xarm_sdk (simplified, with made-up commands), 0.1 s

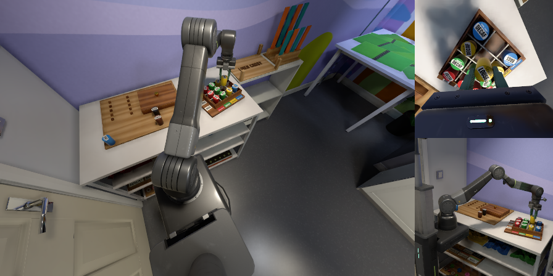R 570 -491 139, 0 0 -100, -55 -84 1, 40. Base. Camera -107 -33 720, 46 -22 -86, -44 -90 0
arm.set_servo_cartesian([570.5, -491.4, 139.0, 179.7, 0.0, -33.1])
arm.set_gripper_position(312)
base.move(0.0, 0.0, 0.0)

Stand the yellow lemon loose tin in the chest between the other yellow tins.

arm.set_servo_cartesian([570.5, -491.6, 135.0, 179.6, 0.0, -33.1])
arm.set_gripper_position(235)
